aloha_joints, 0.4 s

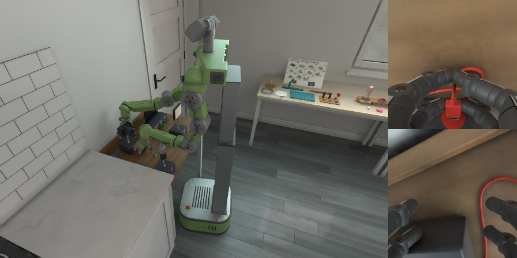R joints -15 32 22 33 157 94 -69, 641 -22 51, 11 13 -99, -56 -81 -17, 73, tips 18 -45 147, 18 45 146, -18 45 146, -18 -45 147. L joints -11 -13 21 92 160 92 49, 494 89 26, 36 -20 -91, 41 91 -4, 0, tips 18 5 145, 18 -4 145, -18 -11 146, -18 16 146. Torso joints 779. Base. Camera -68 1212 1111, 12 -79 -60, -99 -15 0
[-0.184, -0.233, 0.375, 1.600, 2.796, 1.600, 0.861, 0.00, 0.018, 0.005, 0.145, 0.018, -0.004, 0.145, -0.018, -0.011, 0.146, -0.018, 0.016, 0.146, -0.264, 0.562, 0.378, 0.578, 2.746, 1.640, -1.210, 0.58, 0.018, -0.045, 0.147, 0.018, 0.045, 0.146, -0.018, 0.045, 0.146, -0.018, -0.045, 0.147, 0.779, 0.000, 0.000, 0.000]

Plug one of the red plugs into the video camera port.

[-0.189, -0.208, 0.371, 1.577, 2.797, 1.596, 0.867, 0.00, 0.018, -0.025, 0.125, 0.018, 0.038, 0.112, -0.018, 0.031, 0.114, -0.018, -0.030, 0.114, -0.269, 0.541, 0.387, 0.591, 2.744, 1.643, -1.205, 0.58, 0.018, -0.044, 0.147, 0.018, 0.045, 0.147, -0.018, 0.045, 0.147, -0.018, -0.045, 0.147, 0.779, 0.000, 0.000, 0.000]
